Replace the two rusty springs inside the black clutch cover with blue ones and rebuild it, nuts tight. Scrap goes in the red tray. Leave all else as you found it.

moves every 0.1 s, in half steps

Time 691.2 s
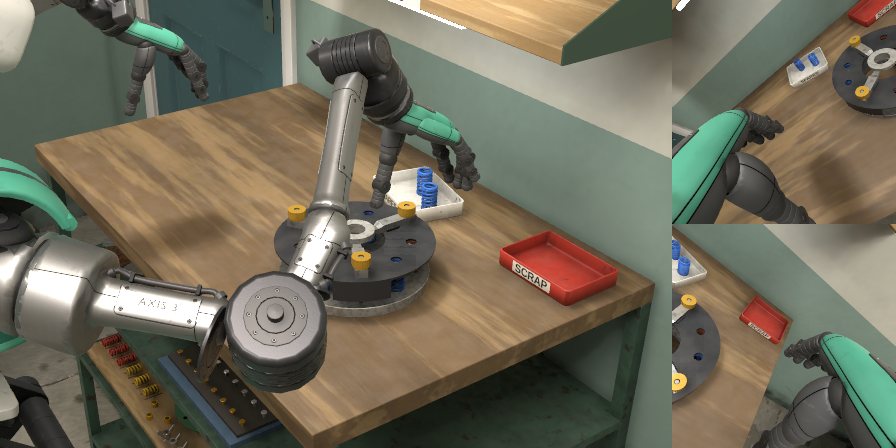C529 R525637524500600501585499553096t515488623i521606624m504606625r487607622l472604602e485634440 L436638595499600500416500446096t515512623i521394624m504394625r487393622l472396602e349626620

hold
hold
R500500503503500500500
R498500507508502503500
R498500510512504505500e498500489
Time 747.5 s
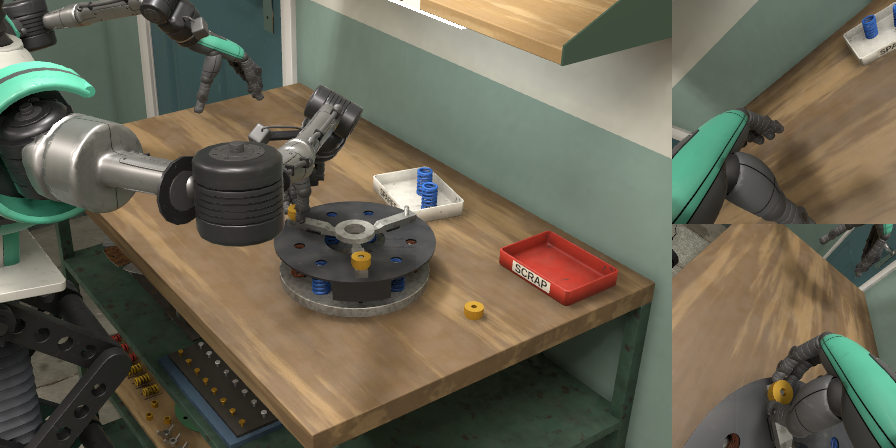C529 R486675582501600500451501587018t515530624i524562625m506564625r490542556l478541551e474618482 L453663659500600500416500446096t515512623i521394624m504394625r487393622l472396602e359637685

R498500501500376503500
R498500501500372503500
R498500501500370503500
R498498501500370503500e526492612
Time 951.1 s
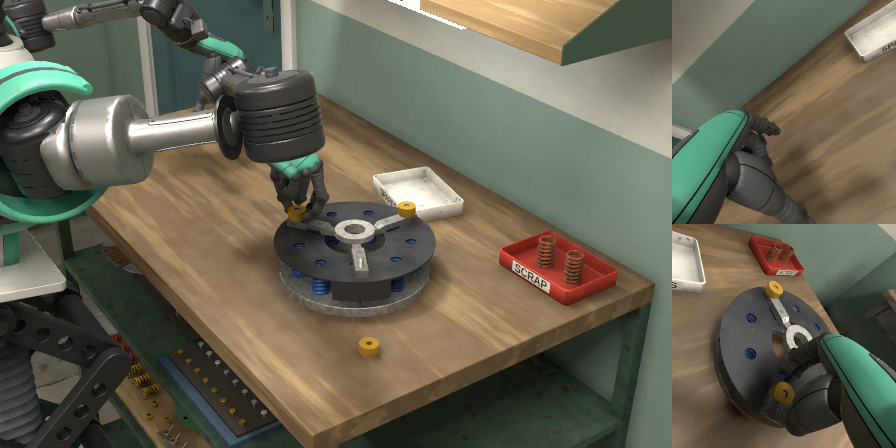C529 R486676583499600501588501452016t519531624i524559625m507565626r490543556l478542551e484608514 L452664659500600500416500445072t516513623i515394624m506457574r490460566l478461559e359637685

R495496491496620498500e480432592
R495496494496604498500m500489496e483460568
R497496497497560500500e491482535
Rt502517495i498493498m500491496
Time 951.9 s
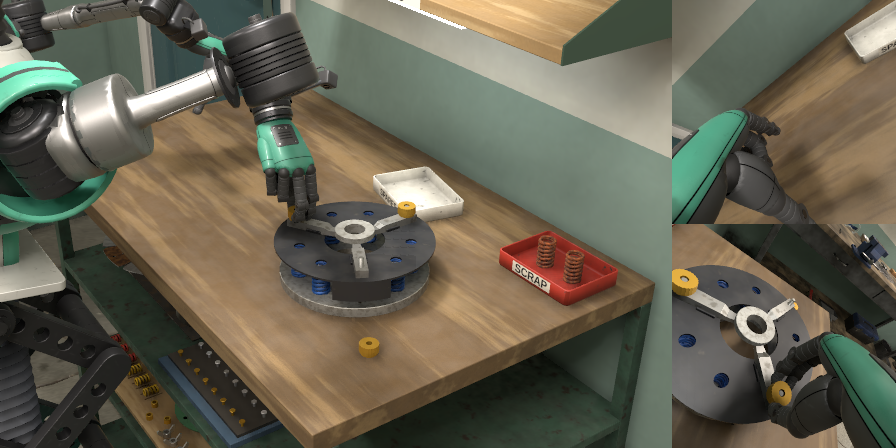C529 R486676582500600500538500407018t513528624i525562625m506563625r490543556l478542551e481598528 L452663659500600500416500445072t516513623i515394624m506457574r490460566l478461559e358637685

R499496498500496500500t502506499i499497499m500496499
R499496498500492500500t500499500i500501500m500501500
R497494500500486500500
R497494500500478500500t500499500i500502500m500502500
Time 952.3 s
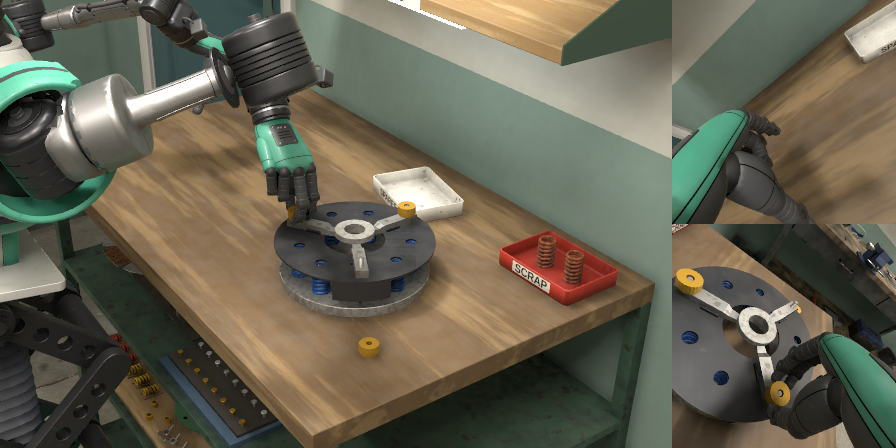C529 R485675582500600500544500410022t513526624i525564626m506564626r490543556l478542551e480598528 L452663659500600500416500445072t516513623i515394624m506457574r490460566l478461559e358637685

R500496500501454502500t500498500i500502500m500502500
R500498500501426502500t500496500i500504500m500505500
R500500500500408500500t501494500i499508500m500508500r500498503l500500503e496484450
R499500498500402500500t501497500i499506500m500506500r500498506l501498505
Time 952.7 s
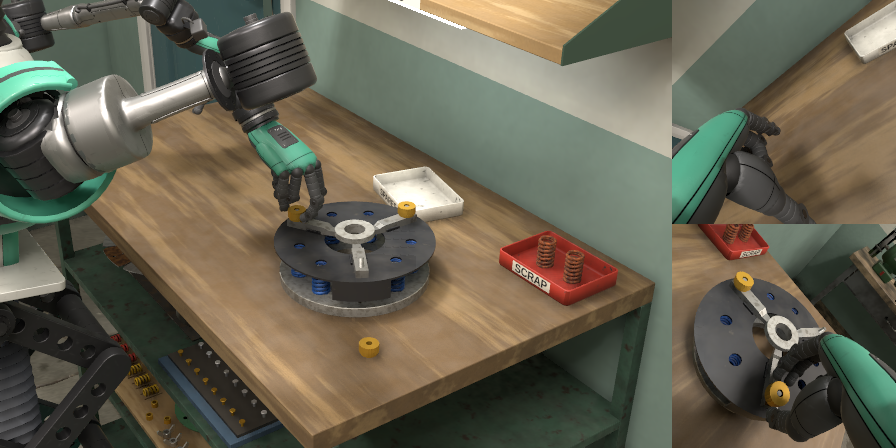C529 R485675582500600500583500444033t514522625i524570626m506571626r490541558l478542552e480596521 L452663659500600500416500445072t516513623i515394624m506457574r490460566l478461559e358637685

R499500498500402503500r500499505l501497506
R499502498500402503500t501500500r500500503l500499503e493506410
R499504498501402502500r500500502l500500502e493532397
R497504500501404502500r500500502l500500502e492560387
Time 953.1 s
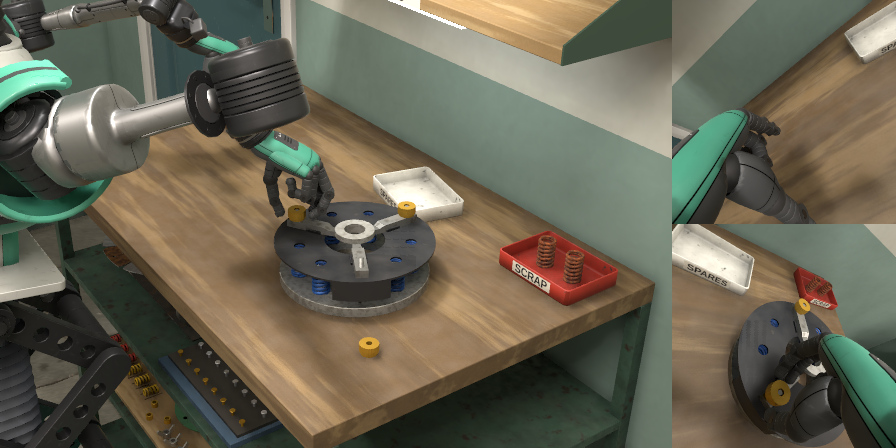C529 R485675582500600500600500509035t515521625i524572626m506572626r490541562l478540557e479597504 L452663659500600500416500445072t516513623i515394624m506457574r490460566l478461559e358637685

R499504498501434502500r500500502
R500502500502470499500r500500502
Rr500500502l501500501
R498500501500500500500
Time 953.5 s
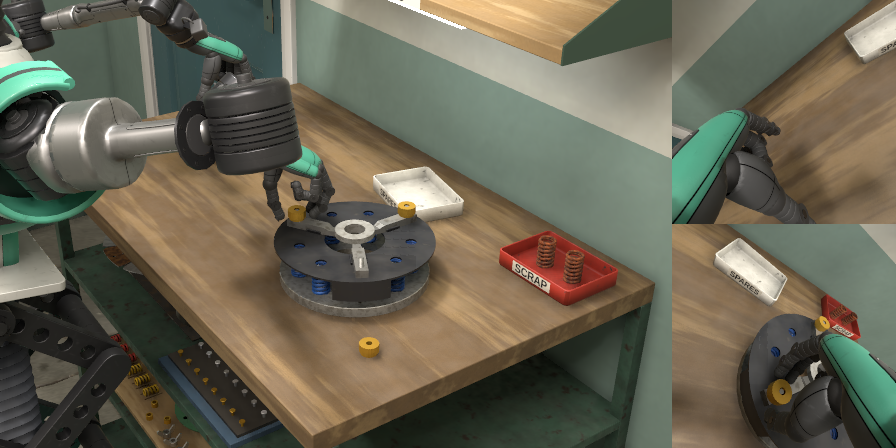C529 R485675582501600500595499530035t515521625i524572626m506572626r490541565l479540559e477604493 L452663659500600500416500445072t516513623i515394624m506457574r490460566l478461559e358637685

Rr500500502
Rl500499501
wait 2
R502500499
hold
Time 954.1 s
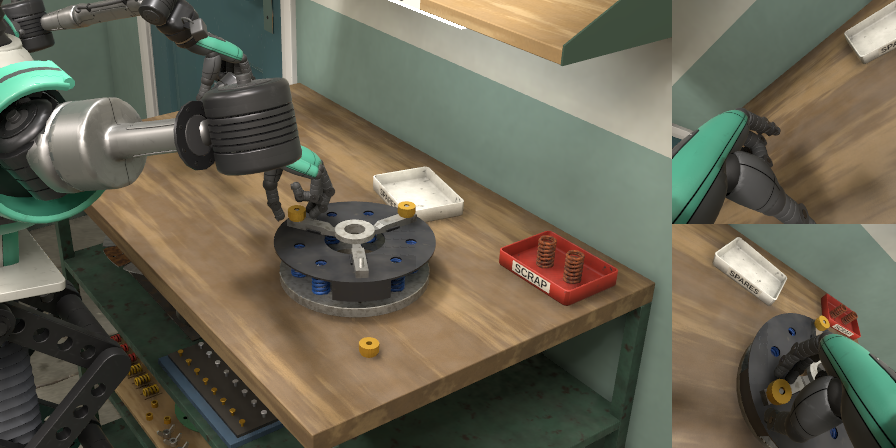C529 R485675582500600500595500530035t515521625i524572626m506572626r490541566l479539560e477604493 L452663659500600500416500445072t516513623i515394624m506457574r490460566l478461559e358637685

hold
hold
Rt500505500i500494500m500495500
Rt500506500m500494500
R500500500500502500500i500494500
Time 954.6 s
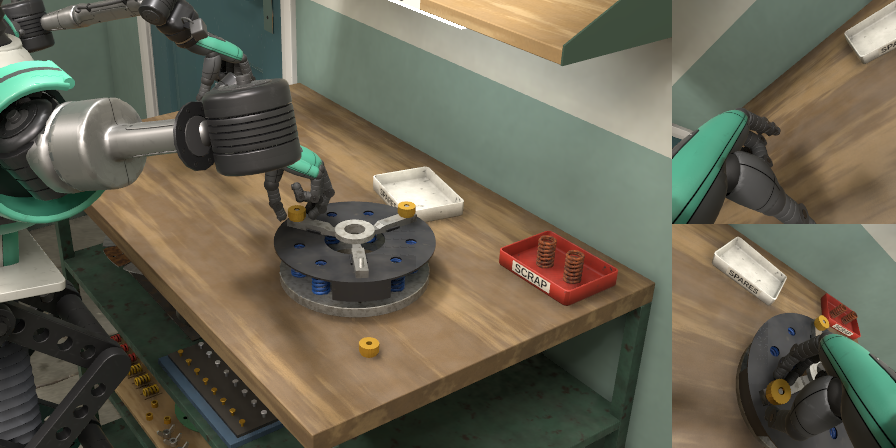C529 R485676582500600500595500530028t515525625i524567626m506568626r490541566l479539560e477604493 L452663659500600500416500445072t516513623i515394624m506457574r490460566l478461559e358637685

Rt500505500i500494500m500494500
R500500500500502500500t500505500i500494500m500494500
R499498498500502500500t500500499i500498500m500494500
R497500500500504500500t500502499i499497499m500499499
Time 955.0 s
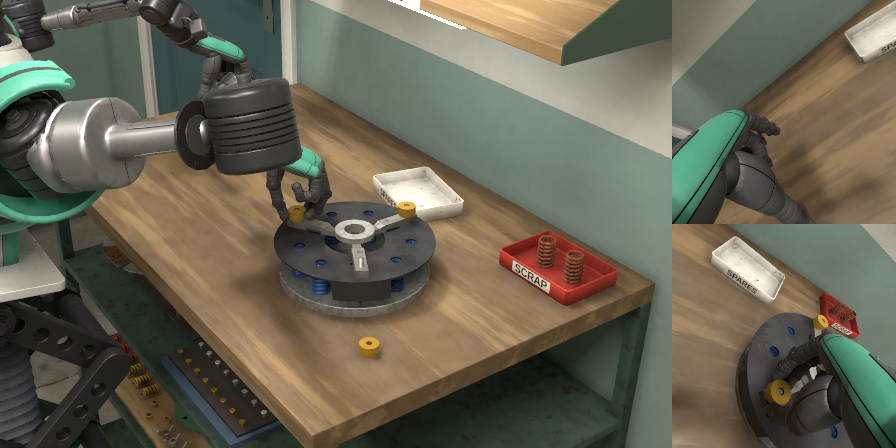C529 R486675582500600500596500528021t515527625i524564626m506563626r490541566l479539560e477604493 L452663659500600500416500445072t516513623i515394624m506457574r490460566l478461559e358637685

R497500500500508500500t501508498i499494498m500497498r500500499l500500499
R497500500500516500500t501514497i498490497m500494497r500500497l501500497
R499498498500532500500t502517496i498489497m500492497
R500498500500568500500r500500497l501501497
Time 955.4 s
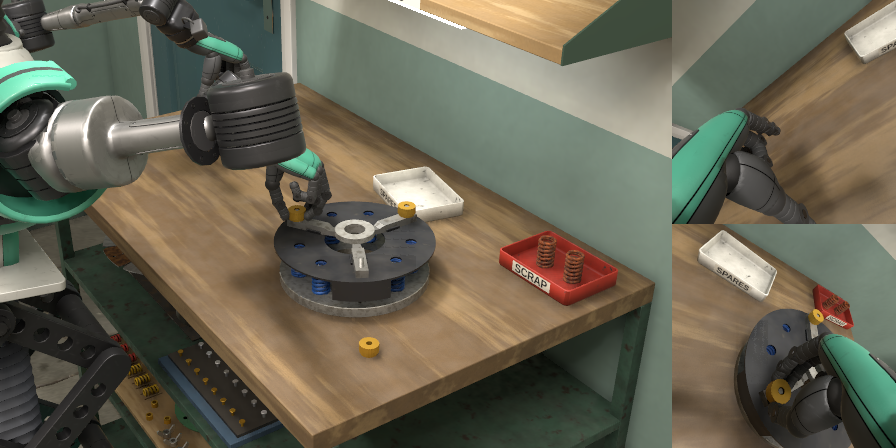C529 R485676582500600500599500517019t513529624i524564626m506563625r490541564l479539558e479603497 L452663659500600500416500445072t516513623i515394624m506457574r490460566l478461559e358637685

R502498499499602498500t504515496m500491497r500500497l501501497
R500498500497622497500t506516496r500500497e518492617
R500498500497628497500t509516496m500493497r500500497l500500498e508496610
R500498500499630498500r500500497l500500498e493478602
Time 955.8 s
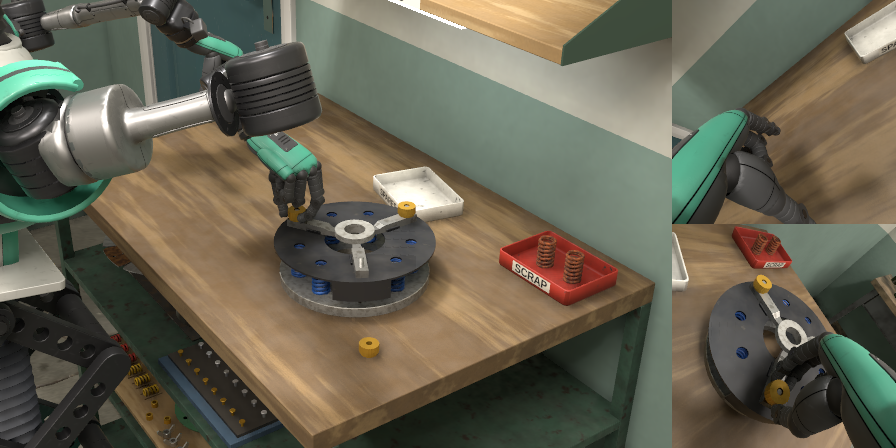C529 R485676581500600500582500443018t509529624i524563626m506560625r490540561l479540555e482602517 L452663659500600500416500445072t516513623i515394624m506457574r490460566l478461559e358637685

R501498502499622498500t511517495i498489496m500496498l500500498e487474580
R503496503499580498500r500501497l500501498
hold
R507498502502508499500t513515496l500501499
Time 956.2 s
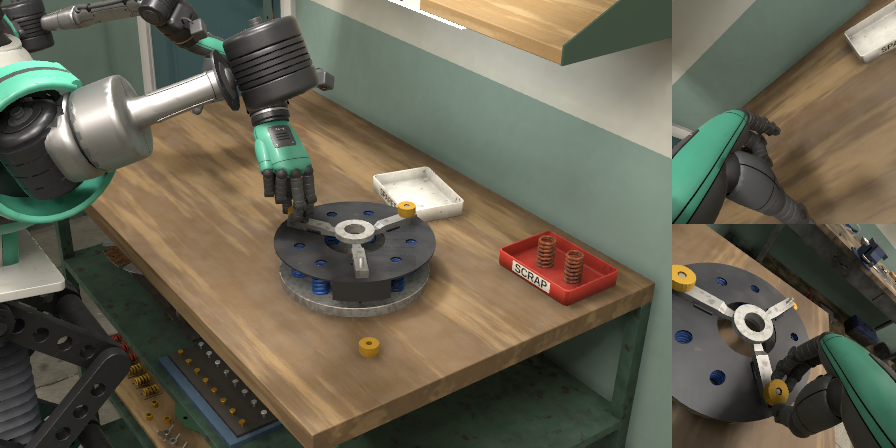C529 R485676582500600499539499408015t509531623i525563626m506560624r490541557l479540552e481599528 L452663659500600500416500445072t516513623i515394624m506457574r490460566l478461559e358637685

hold
Rt514515496i497488497r499501499l500501499
hold
R506496500t507508498i498494498m500498499
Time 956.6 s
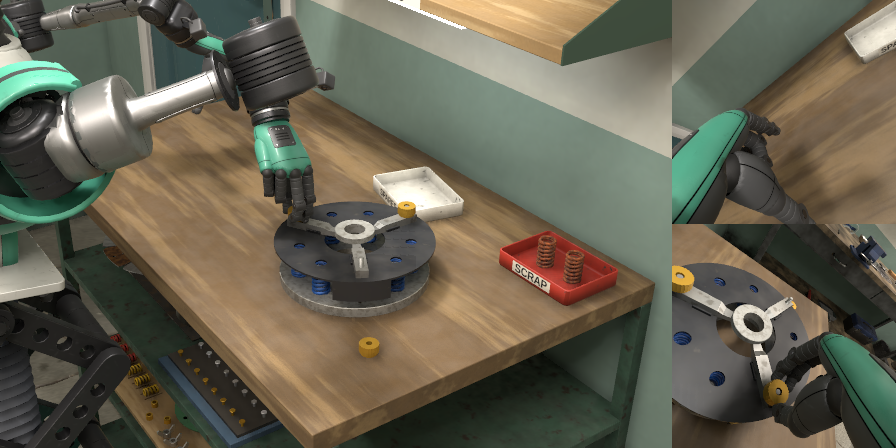C529 R485676581500600499538499407016t509530624i525563626m506560624r490542556l478542551e481599528 L452663659500600500416500445072t516513623i515394624m506457574r490460566l478461559e358637685

R502496499t499500500i500500499m500499500r501499501l500499501
R500494497t500499500i500501499m500501500
R502492499t500499500i500501500m500502500e495484497
R502488499t501498500i500502500m500503500e492478499
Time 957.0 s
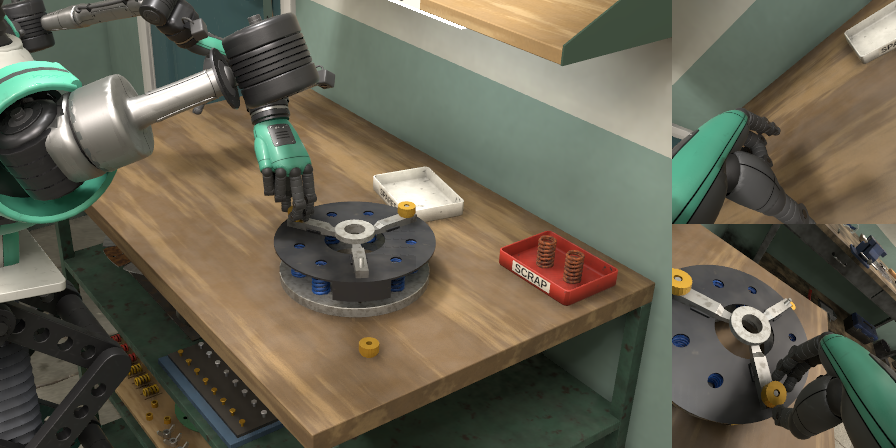C529 R485675581500600500538500407020t508528624i525565626m506561624r491541558l478541552e481598527 L452663659500600500416500445072t516513623i515394624m506457574r490460566l478461559e358637685

R500486500t501498500i500503500m500504500e490476504
R503476495501490502500t504492500i500508500m500510501r500499502l501500502e491474487
R510462481500472503500t505487500i500512500m500515501r499500504l500500503
R518462457500448503500i499512500m500514501r499499503l500499503
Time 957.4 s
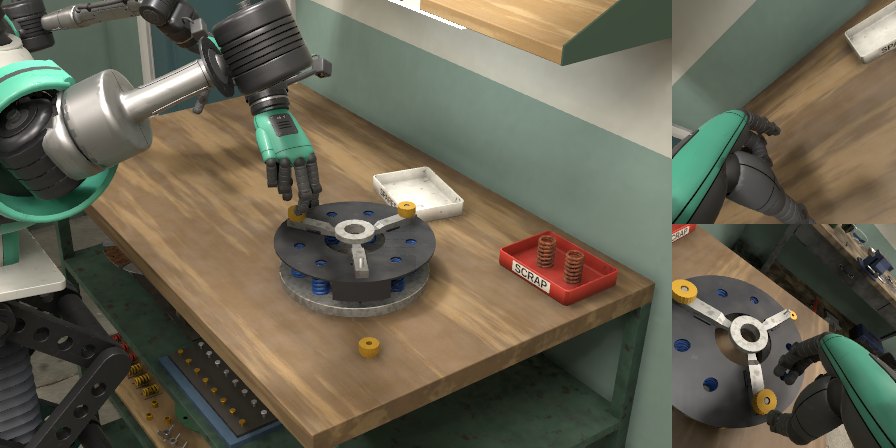C529 R486669579500600500549500413041t512518624i525574626m506573625r490540560l478540554e479593525 L452663659500600500416500445072t516513623i515394624m506457574r490460566l478461559e358637685

R532476433501426502500t503494500r500500502l501498503
R540490415501414502500r500501504l501498503
R542498408501410502500r500501504l501499503
R538500413500412500500m500501500
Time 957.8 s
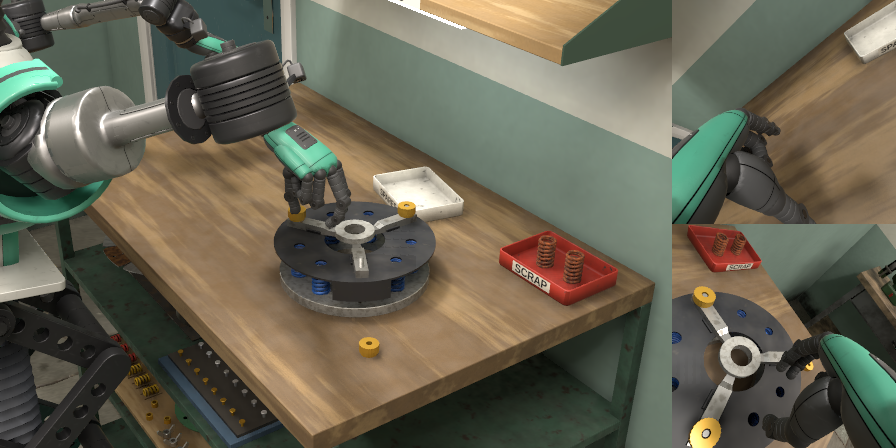C529 R494667562499600501589501455049t514515624i524580626m506579625r490541564l479538558e475595496 L452663659500600500416500445072t516513623i515394624m506457574r490460566l478461559e358637685

R534502423500420500500r500500502
R532502433500426500500l500501501
R530502434501428502500r500499501
R530502431501426502500e386652397
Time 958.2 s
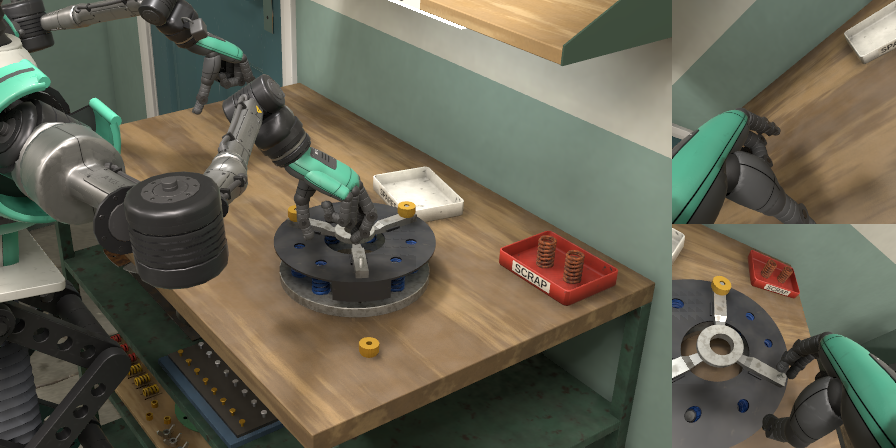C529 R500667548499600501600501505050t514515624i524580626m506579625r490540566l479539559e460620465 L452663659500600500416500445072t516513623i515394624m506457574r490460566l478461559e358637685

R532502424501424502500e378616421
R537506415500418500500e383564442
R538512413500414500500e404532459
R540526418502412499500
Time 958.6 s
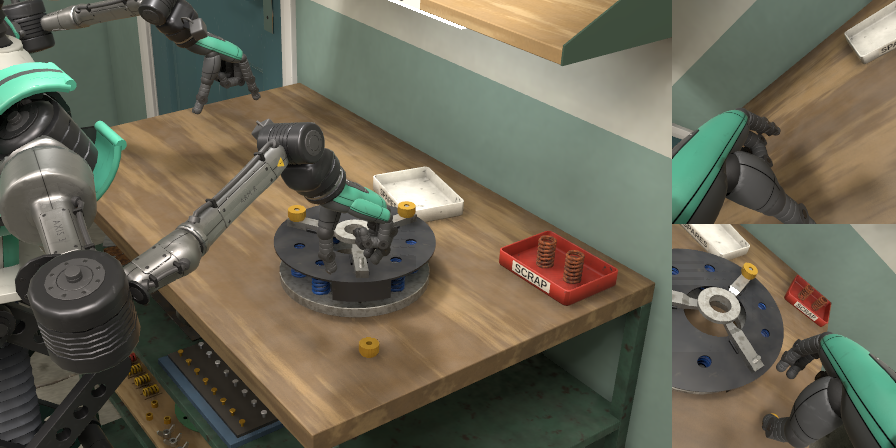C529 R507668531499600500581501558050t514515624i524580626m506579625r490540566l479539559e437636453 L452663659500600500416500445072t516513623i515394624m506457574r490460566l478461559e359638685

R533546429502412499500
R525568446502410499500e498508501
R515578466502416499500e519500507
R508572482502436499500e526496509
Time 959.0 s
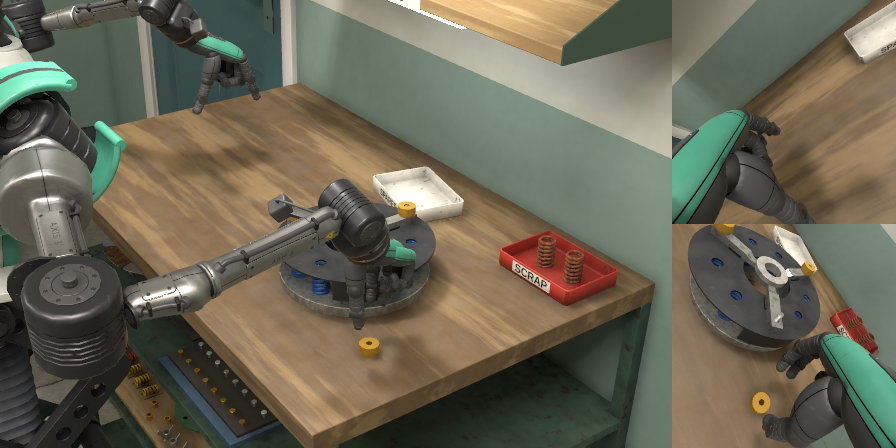C529 R512682521500600500536500593050t514515624i524580626m506579625r490540566l479539559e435638452 L452663659500600500416500445072t516513623i515394624m506457574r490460566l478461559e358637685

R502556493502458499500e522494507
R499530498e512498505
R498510501500492500500e504500502
hold
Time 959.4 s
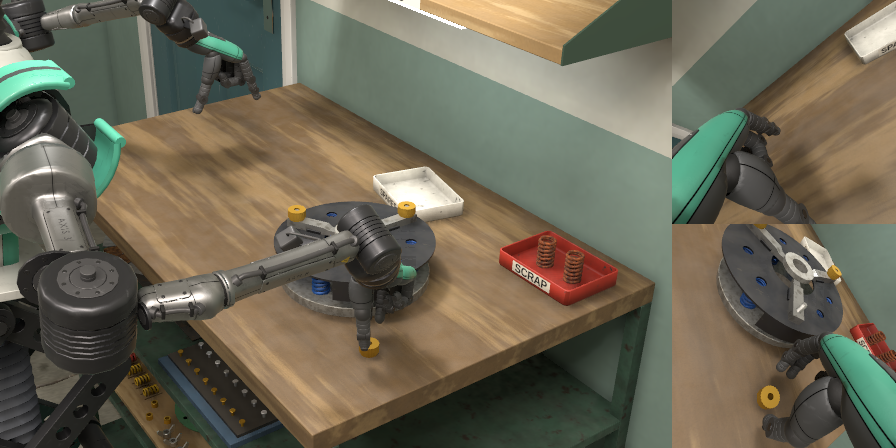C529 R512688521500600500523500597050t514515624i524580626m506579625r490540566l479539559e438637453 L452663659500600500416500445072t516513623i515394624m506457574r490460566l478461559e358637685

hold
R500500500
hold
R500502500t501504501i500496500m500496500
R502512499t501505501i500495500m500495500
R502522499i500495500m500495500
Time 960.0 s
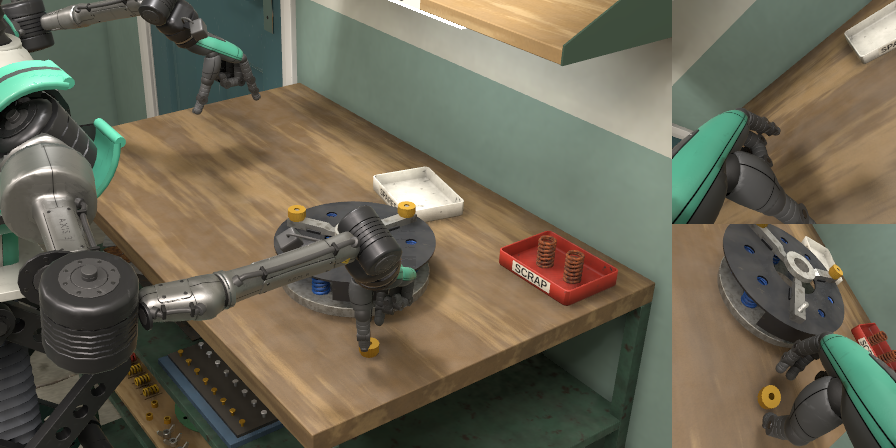C529 R512689521500600500523500597044t515517625i524577626m506576625r490540566l479539559e438637453 L452663659500600500416500445072t516513623i515394624m506457574r490460566l478461559e358637685

R502526499t500505500i500494500m500495500
R501524502t500505500i500494500m500495500
R500520500t500505500i500494500m500495500e504486499
R500512500t500505500i500494500m500495500
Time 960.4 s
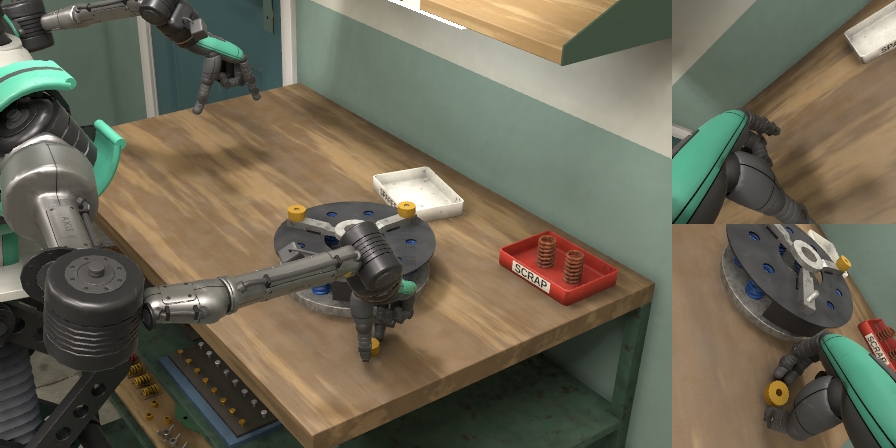C529 R513694521500600500523500597032t515523625i524570626m506570625r490540566l479539559e439635453 L452663659500600500416500445072t516513623i515394624m506457574r490460566l478461559e358637685

R500506500t500506500i500494500m500495500
Rt500506500i500494500m500495500
Rt500506500i500494500m500495500
Rt500500499i500499500m500495500
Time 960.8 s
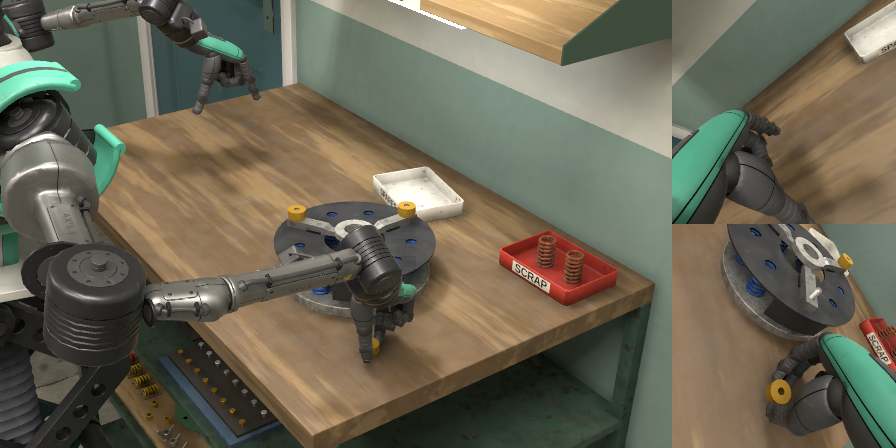C529 R513694521500600500523500597022t515528625i524564626m506564626r490540566l479539559e440635453 L452663659500600500416500445072t516513623i515394624m506457574r490460566l478461559e358637685

Rt500500499m500494500
Rt501510497i499494498m500497498
Rt501519495i499490497m500496497r500500497l500500498
Rt501520495
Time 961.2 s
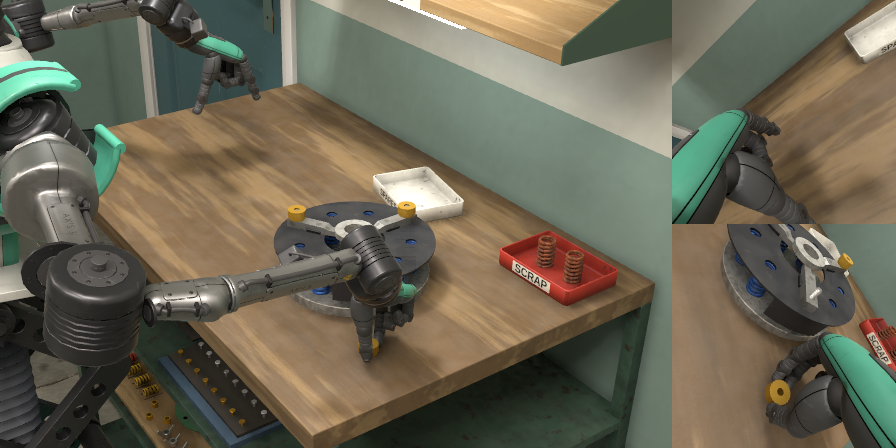C529 R513695521500600500523500597019t515528624i524563626m507562625r490540565l479539559e440635453 L452663659500600500416500445072t516513623i515394624m506457574r490460566l478461559e358637685

Rt502518496m499495498r500500497l501500497
R500494500i498490497m499494498r500500497
R500488500r500500497l501501498
R500474500500484500500t503517495i497489497r500500497l500500498
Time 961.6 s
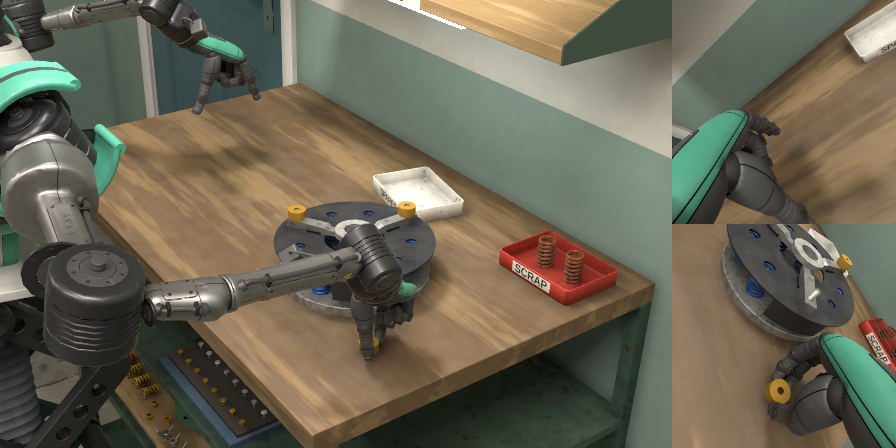C529 R513694521500600500523500597018t514530625i525564626m506562625r490540562l479540556e440635453 L452663659500600500416500445072t516513623i515394624m506457574r490460566l478461559e358637685

R500460500500460500500r500500497l500500498
R501448502500436500500t504518494i498488496m500494497l500500498
R500446503501422502500t504519494i498487496m500493497r500501497l500501498
R500444506501416502500t503521493i498486495m500492497l500501498
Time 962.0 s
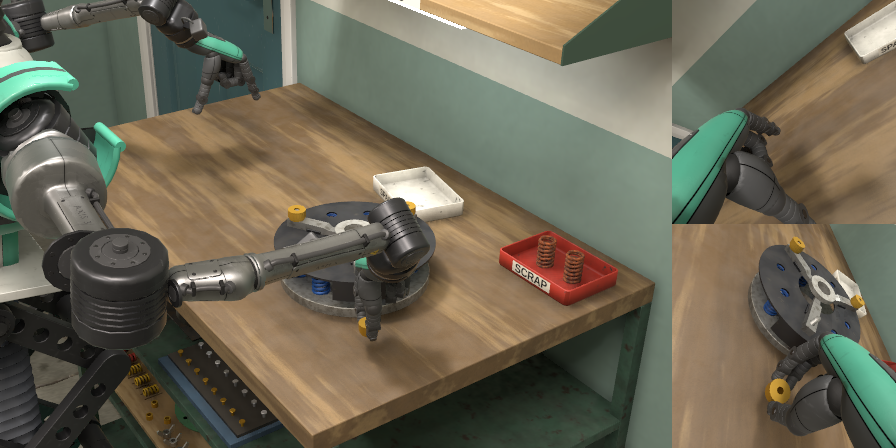C529 R512685521500600500486500599018t515530625i524564626m506562625r490540558l479540553e448630457 L452663659500600500416500445072t516513623i515394624m506457574r490460566l478461559e358637685

R499444508501414502500
R501446513500414500500r499501499l500501499
R497448518501416502500l500501499
R497452527500416503500
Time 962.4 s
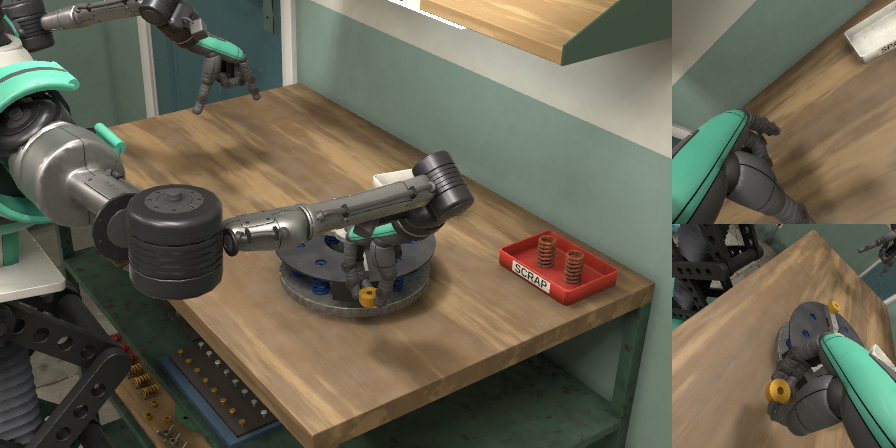C529 R512674524501600500433500574018t515530625i524564626m506562625r490541557l478541551e461622465 L452663659500600500416500445072t516513623i515394624m506457574r490460566l478461559e358637685

R495458534500416503500r500502499
R496468541500414500500
R493478546500416500500
R492488549500416500500e543472574
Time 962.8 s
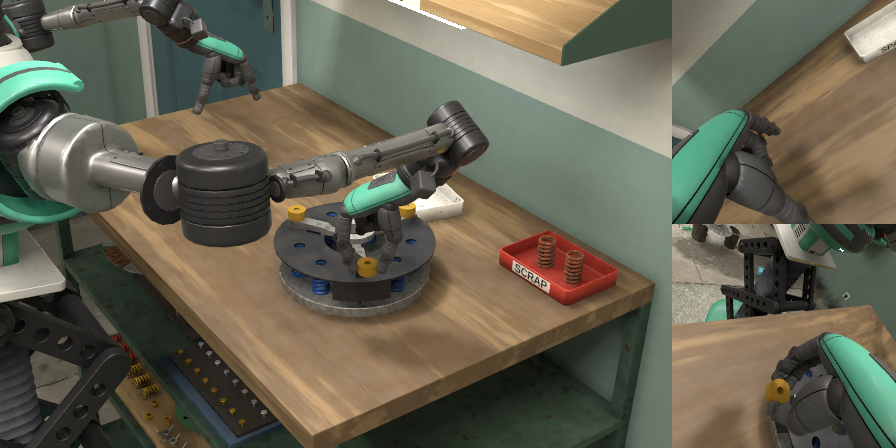C529 R511668531500600500403500524018t514530625i524564626m506562625r490543556l478542551e472615478 L452663659500600500416500445072t516513623i515394624m506457574r490460566l478461559e358637685

R492494552498416501500e537466576
R492498552498416501500e530470574
R492504552500416500500e525476568
R493512546501422502500e520486559
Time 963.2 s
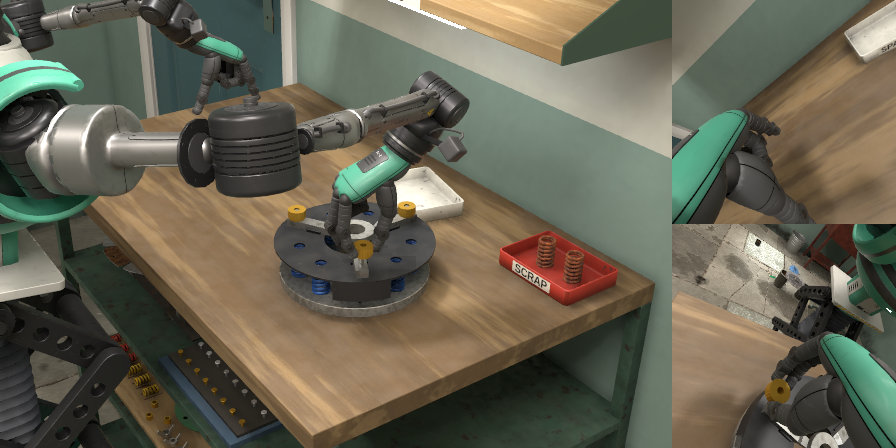C529 R510668542500600500406500466018t514530625i524564626m506562625r490543556l478542551e479610493 L452664659500600500416500445072t516513623i515394624m506457574r490460566l478461559e358638685

R496518538501430502500
R496520522500452500500
R497510508500478500500
hold
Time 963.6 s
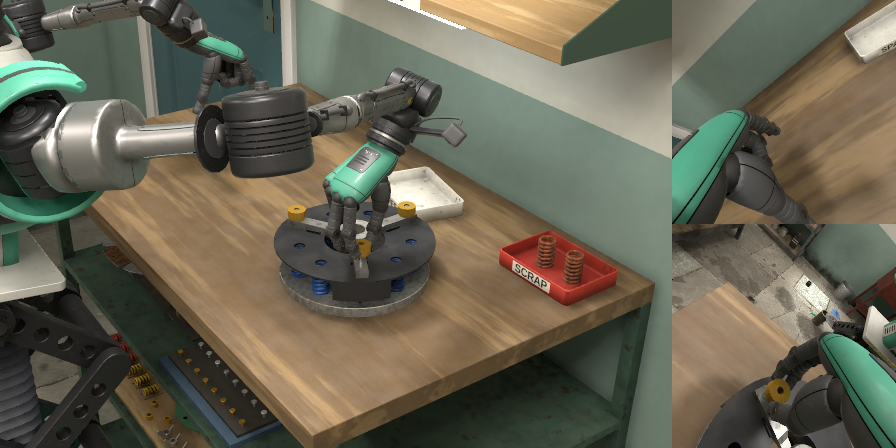C529 R509671547500600500424500436018t514530625i524564626m506562625r490543556l478542551e481609500 L452663659500600500416500445072t516513623i515394624m506457574r490460566l478461559e358637685

Rt504521493i497486495
hold
hold
R502500499
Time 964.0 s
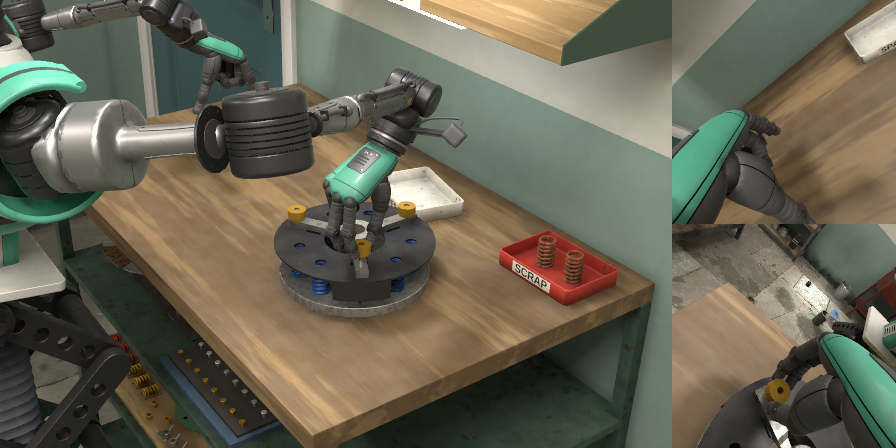C529 R509671547500600500423500436018t515530625i524564626m506562625r490543556l478542551e481609500 L452663659500600500416500445072t516513623i515394624m506457574r490460566l478461559e358637685

R502502499
R502506499
R500508500
R500510500
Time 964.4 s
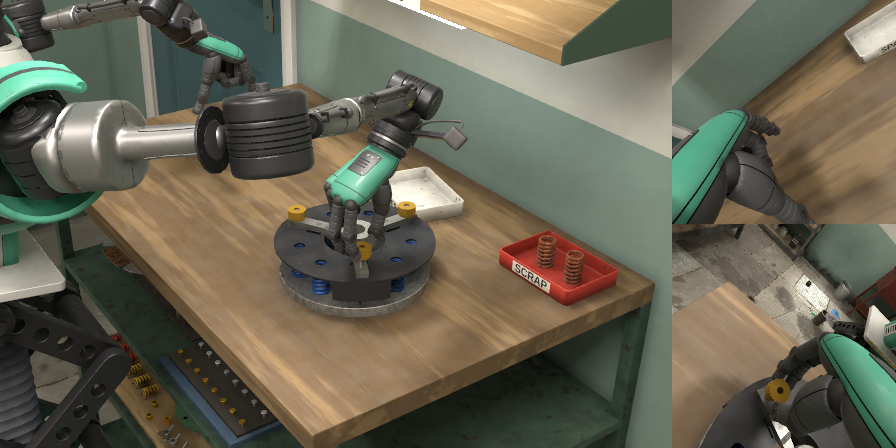C529 R509672547500600500423500436018t515530625i524564626m506562625r490543556l478542551e481609500 L452663659500600500416500445072t516513623i515394624m506457574r490460566l478461559e358637685

R498510501
hold
hold
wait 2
R499502498
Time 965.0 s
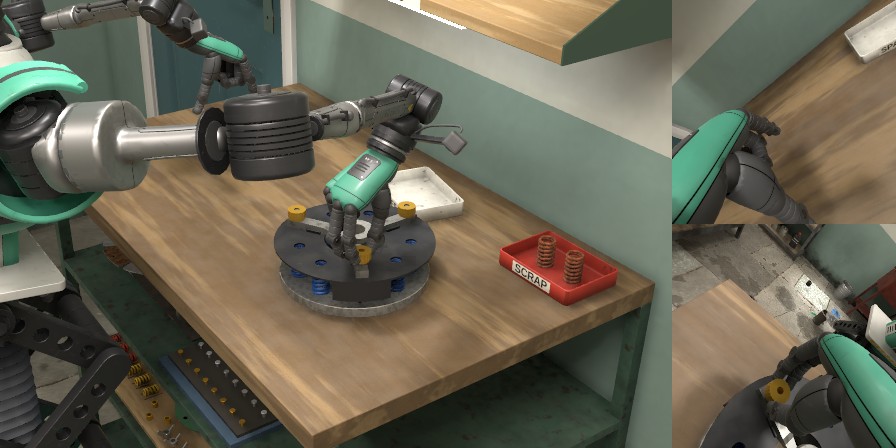C529 R509673547500600500423500436018t515530625i524564626m506562625r490543556l478542551e481610500 L452663659500600500416500445072t516513623i515394624m506457574r490460566l478461559e358637685

R500506497
R500508497
R500506500
R500504500500508500500
